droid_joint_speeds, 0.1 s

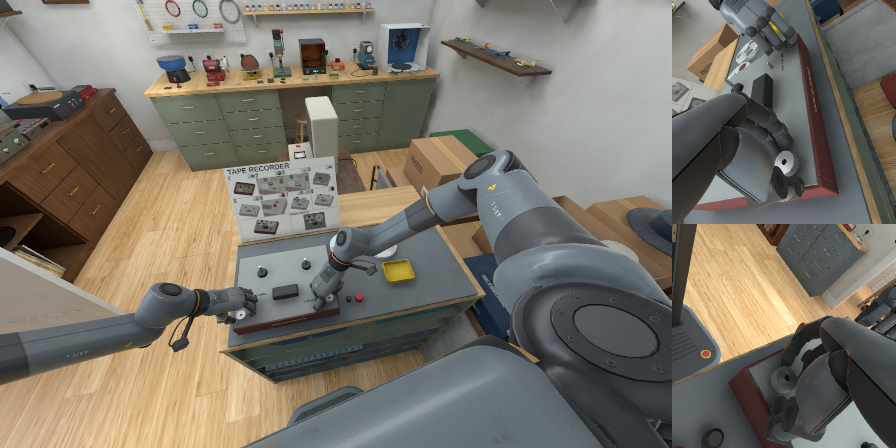R joints 71 53 -120 90 -29 31 66, 406 -100 68, 0 -1 -100, -36 93 -1, 21, tips 17 21 108, 26 72 109, 6 44 74, -13 40 66. L joints 66 68 -117 100 -19 13 73, 437 158 84, 1 0 -100, -20 98 0, 36, tips 17 -20 124, 26 -73 125, 6 -73 125, -15 -73 121. Torso joints 832. Base. Head -19 49. Camera 124 -26 754, 62 -22 -75, -33 -94 0

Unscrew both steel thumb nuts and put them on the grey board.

[-0.41, 0.51, 0.13, 0.82, 0.37, -1.75, 0.87, 0.79, 0.000, 0.000, 0.000, 0.000, 0.000, 0.000, 0.000, 0.000, 0.000, 0.000, 0.000, 0.000, 0.35, -0.65, -0.13, -0.92, -0.48, 1.68, -0.93, 0.63, 0.000, 0.000, 0.000, 0.000, 0.000, 0.000, 0.000, 0.000, 0.000, 0.000, 0.000, 0.000, 0.000, 0.000, 0.000, 0.00, 0.00, 0.00]
